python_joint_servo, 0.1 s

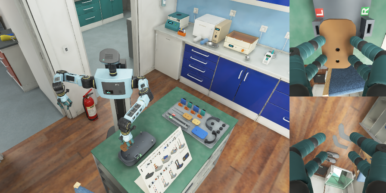R joints 97 115 -73 138 -74 108 130, 252 -402 174, 0 0 -100, 26 97 0, 37, tips 19 -26 131, 19 27 131, -19 27 131, -19 -27 131. L joints 110 16 -116 51 -63 88 78, 605 151 160, 0 1 -100, 68 73 0, 38, tips 19 27 131, 19 -27 131, -19 -27 131, -19 27 131. Torso joints 691. Base. Camera 1377 301 1314, -74 -2 -67, -2 100 -1
right.servo_j([1.694, 2.015, -1.273, 2.414, -1.294, 1.879, 2.268])
right.gripper.move(0.037)
right.move_thumb(0.019, -0.026, 0.131)
right.move_index(0.019, 0.027, 0.131)
right.move_middle(-0.019, 0.027, 0.131)
right.move_ring(-0.019, -0.027, 0.131)
left.servo_j([1.925, 0.274, -2.018, 0.898, -1.095, 1.531, 1.354])
left.gripper.move(0.038)
left.move_thumb(0.019, 0.027, 0.131)
left.move_index(0.019, -0.027, 0.131)
left.move_middle(-0.019, -0.027, 0.131)
left.move_ring(-0.019, 0.027, 0.131)
torso.move(0.691)
base.move(0.000, 0.000, 0.000)

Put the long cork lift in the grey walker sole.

right.servo_j([1.696, 2.021, -1.272, 2.417, -1.293, 1.879, 2.265])
right.move_thumb(0.019, -0.027, 0.131)
left.servo_j([1.929, 0.279, -2.018, 0.910, -1.095, 1.529, 1.359])
left.gripper.move(0.022)
left.move_thumb(0.019, 0.013, 0.127)
left.move_index(0.019, -0.006, 0.124)
left.move_middle(-0.019, -0.007, 0.124)
left.move_ring(-0.019, 0.007, 0.124)
base.move(0.019, -0.008, 0.018)
